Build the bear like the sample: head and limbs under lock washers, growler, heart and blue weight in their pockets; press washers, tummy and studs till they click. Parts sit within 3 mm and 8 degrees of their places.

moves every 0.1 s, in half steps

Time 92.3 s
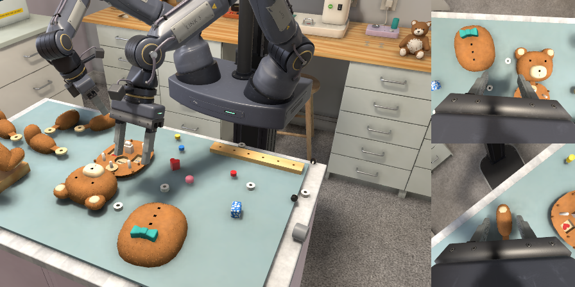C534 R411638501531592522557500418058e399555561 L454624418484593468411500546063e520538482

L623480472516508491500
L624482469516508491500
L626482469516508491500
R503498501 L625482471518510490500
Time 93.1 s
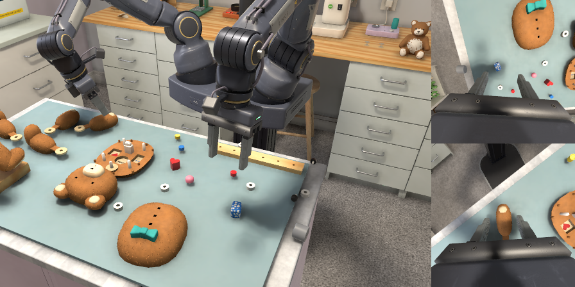C534 R411638501531593521557500418058e400555562 L507616405494600493418500557063e549535475

L605482475511506491500
L579486482508506492500
L546492491504504494500
hold
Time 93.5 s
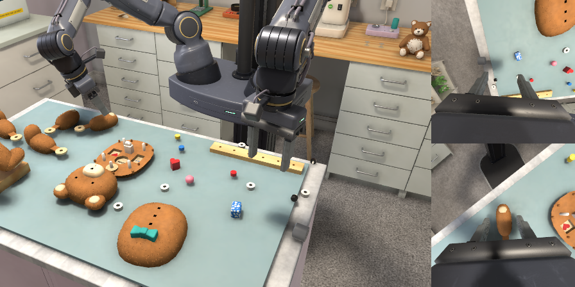C534 R411638501531593521557500418058e400555562 L524613401499600500421500561063e554536473

hold
L501498502
hold
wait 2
L499500503
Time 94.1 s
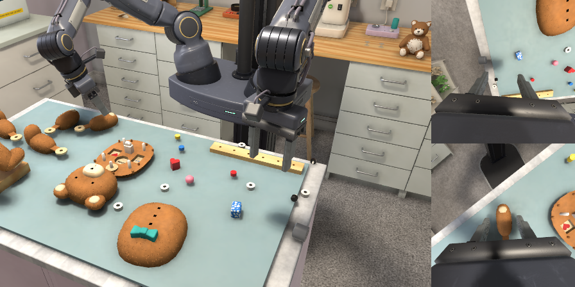C534 R411638501531593521557500418058e400555562 L524613401500600499420500561063e553536473

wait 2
L501498502
hold
R501514502
R500540500500498500500
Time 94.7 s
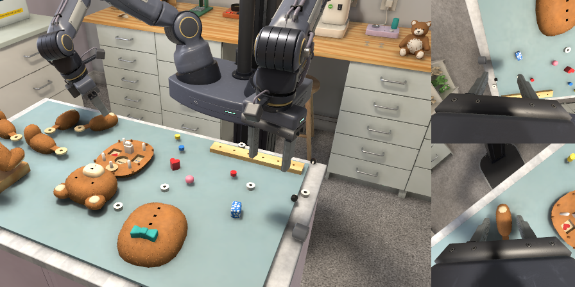C534 R411639501531593521557500418058e399556561 L524613401500600499420500561063e553536473

R500554500
R501552502500498500500
R501536502
R501516502
